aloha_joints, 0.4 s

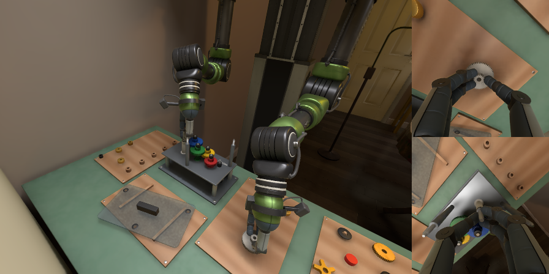R joints -17 -3 114 16 -80 148, 461 -84 130, -1 -10 -100, -64 -76 8, 0, tips 0 -7 145, 12 10 147, -12 4 145. L joints -3 6 86 -23 -59 -142, 564 232 25, -1 0 -100, 87 49 -1, 12, tips 0 15 146, 12 -14 147, -12 -14 147. Torso joints 728. Base. Camera 853 271 459, -69 -49 -53, -61 79 6
[-0.055, 0.111, 1.493, -0.408, -1.031, -2.472, 0.09, 0.000, 0.015, 0.146, 0.012, -0.014, 0.147, -0.012, -0.014, 0.147, -0.301, -0.047, 1.994, 0.286, -1.393, 2.578, 0.00, 0.000, -0.007, 0.145, 0.012, 0.010, 0.147, -0.012, 0.004, 0.145, 0.728, 0.000, 0.000, 0.000]

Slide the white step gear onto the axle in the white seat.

[-0.055, 0.112, 1.491, -0.408, -1.031, -2.472, 0.00, 0.000, 0.007, 0.143, 0.012, -0.007, 0.144, -0.012, -0.007, 0.144, -0.297, -0.050, 1.983, 0.291, -1.384, 2.572, 0.00, 0.000, -0.003, 0.144, 0.012, 0.002, 0.144, -0.012, 0.003, 0.145, 0.728, 0.000, 0.000, 0.000]
